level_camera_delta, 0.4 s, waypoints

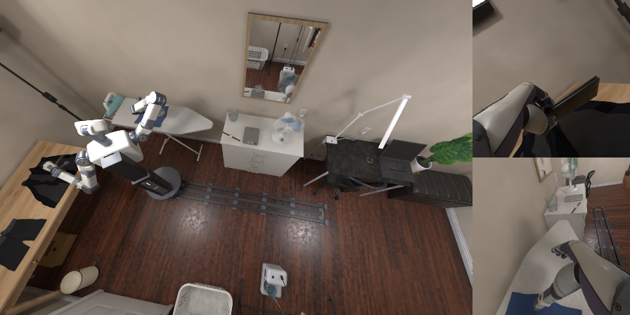R -739 1263 1058, 5 69 72, 97 13 -20, 96, tips 15 -12 123, 21 106 124, 4 106 125, -13 107 122, -28 104 102. L -1742 1488 544, -57 76 31, 68 65 -35, 6, tips 15 -37 123, 21 -57 124, 4 -57 125, -12 -55 121, -28 -57 109. Base. Camera 1645, 2 92 40, 100 -3 0

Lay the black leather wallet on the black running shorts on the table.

R500500500 L483559506499494500494t501478491i499514494m501507496r501505498l500499500 B500500500
